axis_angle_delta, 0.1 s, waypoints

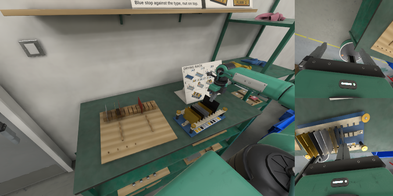R 396 -714 152, 0 0 -100, -6 -100 0, 0. L 553 287 264, 0 0 -100, 0 -100 0, 110. Base. Head -32 38. Camera 127 -47 623, 67 -41 -62, -53 -85 0

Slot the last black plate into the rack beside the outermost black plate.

right position: 0.0 0.0 -0.1; rotation: -0.87 -0.48 -0.14 0.3
left position: 0.0 0.0 0.0; rotation: -0.68 -0.73 0.03 0.1
base: 0.0 0.0 0.0
head: 0.9 0.0
